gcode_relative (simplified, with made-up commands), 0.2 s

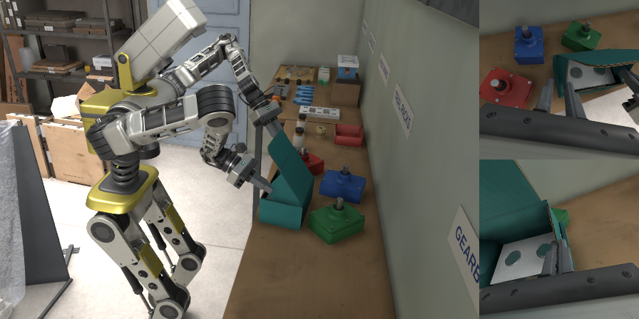R 452 -66 121, 89 -18 -42, -21 -98 -3, 2. L 463 137 196, 61 -32 -73, -51 -86 -6, 20. Base. Camera 529 -995 718, -16 87 -47, 98 19 1

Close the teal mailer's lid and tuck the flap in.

T1 G91 G1 X0.0 Y0.0 Z0.0 A0.0 B0.0 C0.0 S0.0
T2 G91 G1 X5.8 Y8.7 Z23.0 A2.7 B0.2 C-11.2 S19.8
